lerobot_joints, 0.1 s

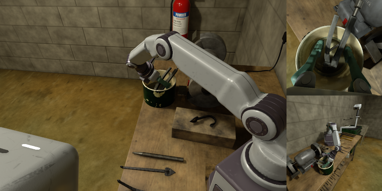R joints -5 76 57 -45 62 -59, 537 -89 89, -1 -63 -77, -100 -2 3, 59. Camera -63 363 698, 64 -37 -68, -55 -83 -6
{"j1.pos": -5.1, "j2.pos": 75.6, "j3.pos": 56.5, "j4.pos": -45.4, "j5.pos": 62.3, "j6.pos": -59.3, "grip.pos": 59}

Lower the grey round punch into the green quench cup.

{"j1.pos": -5.3, "j2.pos": 73.1, "j3.pos": 56.7, "j4.pos": -42.4, "j5.pos": 64.1, "j6.pos": -60.3, "grip.pos": 59}
